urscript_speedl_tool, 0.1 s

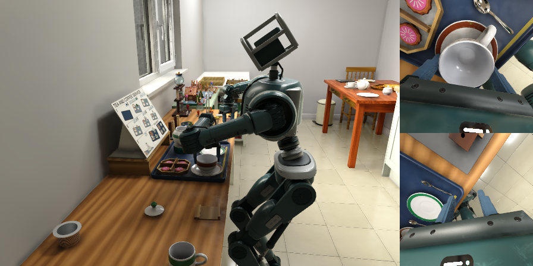R 166 538 1732, 0 100 0, 80 0 60, 49. L 24 602 1333, -1 100 2, 98 0 20, 103. Base. Camera 1411, -1 33 95, 100 2 0

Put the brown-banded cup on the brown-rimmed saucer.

speedl(in_tool([0.000, 0.000, 0.000, 0.00, 0.00, 0.00]), a=5) # right
rq_move(141) # right
speedl(in_tool([-0.001, 0.000, 0.008, 0.00, 0.00, 0.00]), a=5) # left
rq_move(0) # left
set_base([0.000, 0.000, 0.00])
